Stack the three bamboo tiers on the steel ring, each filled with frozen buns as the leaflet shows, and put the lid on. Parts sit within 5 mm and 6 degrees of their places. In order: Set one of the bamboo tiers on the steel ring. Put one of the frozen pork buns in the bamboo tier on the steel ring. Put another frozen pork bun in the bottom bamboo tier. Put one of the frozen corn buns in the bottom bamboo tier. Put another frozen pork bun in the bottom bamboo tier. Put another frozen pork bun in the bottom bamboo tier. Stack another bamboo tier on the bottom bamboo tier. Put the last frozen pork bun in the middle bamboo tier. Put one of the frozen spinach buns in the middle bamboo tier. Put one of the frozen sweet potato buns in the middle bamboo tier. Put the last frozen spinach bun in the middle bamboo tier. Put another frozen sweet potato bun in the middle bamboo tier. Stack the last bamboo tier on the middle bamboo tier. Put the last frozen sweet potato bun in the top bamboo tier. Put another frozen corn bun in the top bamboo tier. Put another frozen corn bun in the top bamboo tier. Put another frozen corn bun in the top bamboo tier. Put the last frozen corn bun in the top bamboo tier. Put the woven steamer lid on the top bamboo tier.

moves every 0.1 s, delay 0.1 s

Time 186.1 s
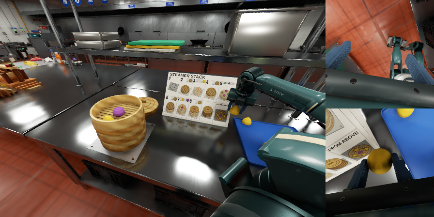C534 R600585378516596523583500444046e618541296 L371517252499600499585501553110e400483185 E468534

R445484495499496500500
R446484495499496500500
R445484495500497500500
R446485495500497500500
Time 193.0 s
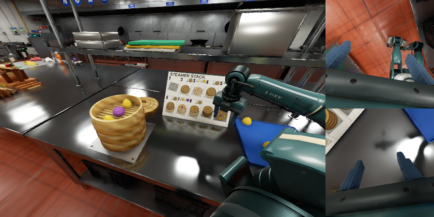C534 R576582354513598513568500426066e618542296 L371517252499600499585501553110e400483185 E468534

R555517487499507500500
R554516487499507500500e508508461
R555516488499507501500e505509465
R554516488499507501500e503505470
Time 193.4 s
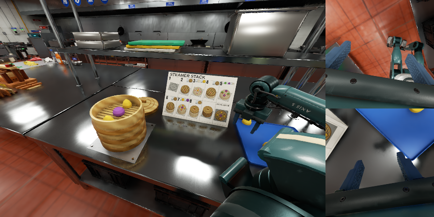C534 R596588350514599510561500421066e623545278 L371517252499600499585501553110e400483185 E468534

R555516488499507500500e502504472
R554515488500507500500e501503475
R550515488500506501500e500502480
R543513489499505500500e500501487
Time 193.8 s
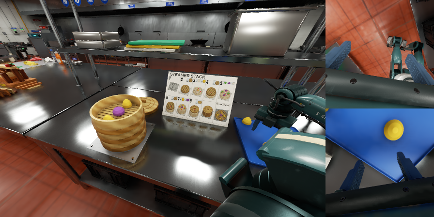C534 R621595344513599508552500414066e624547266 L371516252499600499585501553110e400482185 E468534

R533510493499504500500e499503493
R522506496500503500500
R511503498
hold
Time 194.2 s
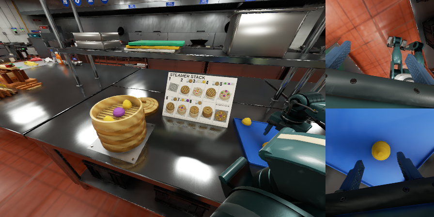C534 R634600341513599507547500412066e624549263 L371518252499600499585501553110e400483185 E468534

hold
hold
R500505500498500502500
R500511501497500505500
R500517501496500508500
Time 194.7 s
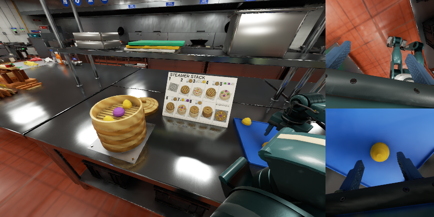C534 R634601341512599506547499412066e624549263 L371518252499600499585501553110e400483185 E468534

R500520501495500509500
R500522501
R500522501499500502500e499507503
R500517500
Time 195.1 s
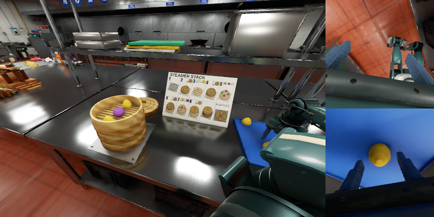C534 R634609341502600500547499412066e624549267 L371517252499600499585501553110e399483185 E468534

R500512500500500500460
R500506500500500500460
R500503500500500500460
R500501499500500500460
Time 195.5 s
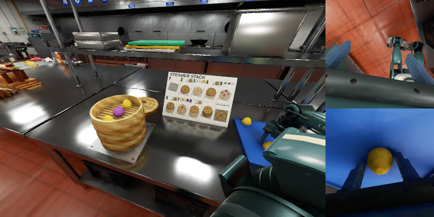C534 R634614341501600500547499412057e624551268 L371517252499600499585501553110e400483185 E468534

R500501500500500500460
R500501500500500500490
R500501500500500500490
R500501500500500500490
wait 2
R500489500
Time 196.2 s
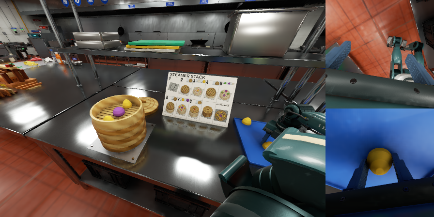C534 R634614341501600500547499412047e624551268 L371517252499600499585501553110e400483185 E468534

R499477500
R490466501500501500500e501495498
R479463502500503500500e501496501
R464469504500505500500e500498503
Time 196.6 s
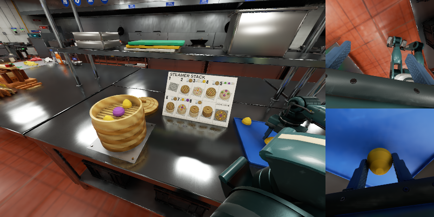C534 R631603342501600500546499411047e624548267 L371517252499600499585501553110e400482185 E468534

R452477505499507500500e500497508
R446482506499507500500e500498511
R444484505500507501500e499499516
R445484506500507501500e499498518
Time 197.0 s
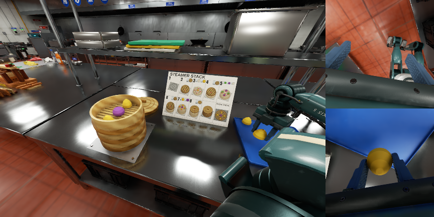C534 R612594344502600500538499407047e624547270 L371517252499600499585501553110e400483185 E468534

R445484506500508501500e497496526
R444483506500508500500e496497529
R444483506500507500500
R445484505499507501500
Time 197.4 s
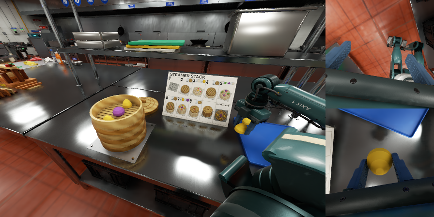C534 R591588346501600500528500404047e623546279 L371517252499600499585501553110e400482185 E468534

R445484505500507501500
R446483505500508500500
R445483506500508500500
R445484506500507501500
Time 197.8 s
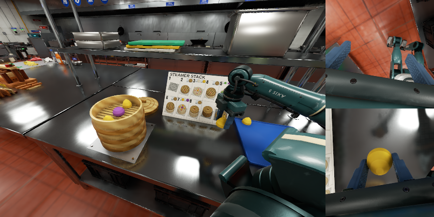C534 R568581348501600500518500402047e619542295 L371517252499600499585501553110e400483185 E468534

R445484506500507501500
R446483505500507501500
R445483506500508500500
R445484506500508500500
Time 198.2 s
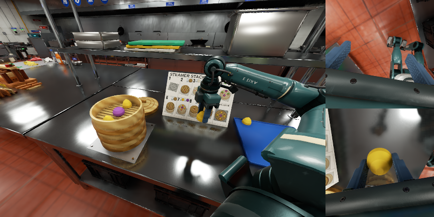C534 R543574351501600499507499400047e608536314 L371517252499600499585501553110e400483185 E468534

R445484506500507500500e460483535
R445483505501507501500e456479531
R445483505501508501500
R445486506500511500500
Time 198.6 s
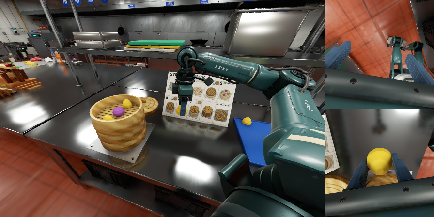C534 R519567353501600500496500400047e591529329 L371517252499600499585501553110e400483185 E468534

R444488506500512500500
R443490506500510501500
R444493506501506501500
R443497506501505500500
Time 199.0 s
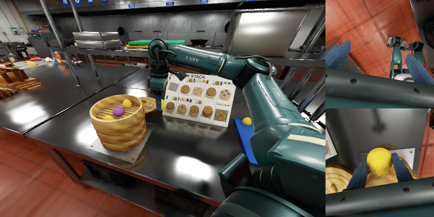C534 R496562356500600499481499402047e570523338 L371517252499600499585501553110e400482185 E468534

R444499506501505500500
R448502505501505501500
R456504505501505501500
R468505504500504500500
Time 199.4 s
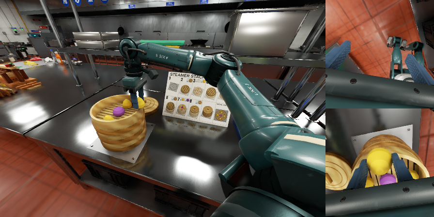C534 R473562358500600500474500404047e547520341 L371517252499600499585501553110e400482185 E468534

R478504503500503500500
R489502502
hold
hold
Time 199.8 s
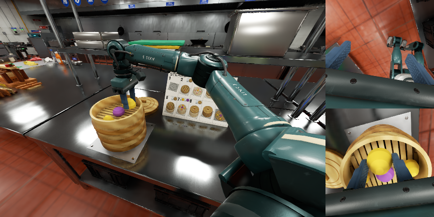C534 R465563359501600500470500405047e537521341 L371517252499600499585501553110e400483185 E468534

hold
R500509500
R500518501e503505501
R501525501500499500500
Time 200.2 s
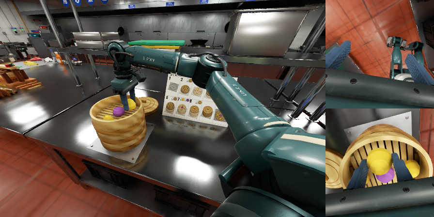C534 R465566359500600500470500405047e537521341 L371517252499600499585501553110e400483185 E468534

R500526501
R500522500
R501517500
R500510501
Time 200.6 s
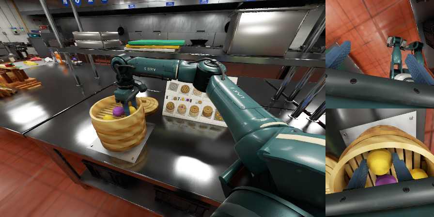C534 R465575359500600500471500404047e538525342 L371517252499600499585501553110e400482185 E468534

R500508500500500500515
R500504500
hold
R500500500
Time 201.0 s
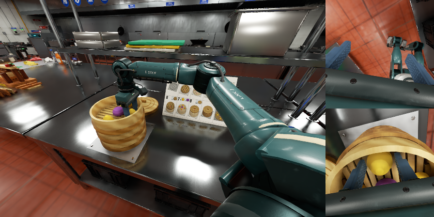C534 R465578359500600500471500404061e538526342 L371517252499600499585501553110e400482185 E468534

hold
hold
R500489500
R501477500
R508465501
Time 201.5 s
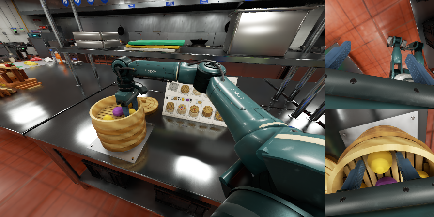C534 R465575359500600500471500404062e538526342 L371517252499600499585501553110e400482185 E468534

R517464501500501500503
R530476502501506501500
R541492504502512502500
R550502505502514502500
